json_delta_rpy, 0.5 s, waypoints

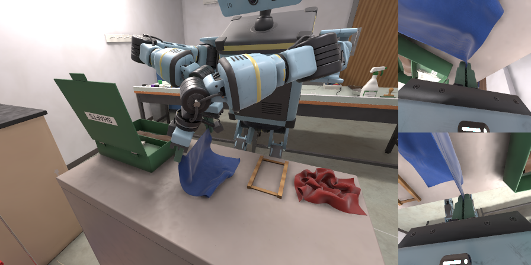R 354 -122 115, -22 0 -97, -1 -100 0, 2. L 574 -123 115, 0 -34 -94, 94 32 -12, 2. Base. Camera 943 169 420, -78 -45 -44, -48 88 -5

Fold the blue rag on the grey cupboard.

{"right": {"position": {"x": 1.2, "y": 4.2, "z": -6.7}, "rotation": {"roll": 0.3, "pitch": -0.2, "yaw": 0.8}, "grip": 0.00}, "left": {"position": {"x": -0.5, "y": 5.1, "z": -7.0}, "rotation": {"roll": 0.3, "pitch": 0.5, "yaw": -0.4}}, "base": {"forward": 0.0, "left": -0.3, "turn_left": 0.0}}
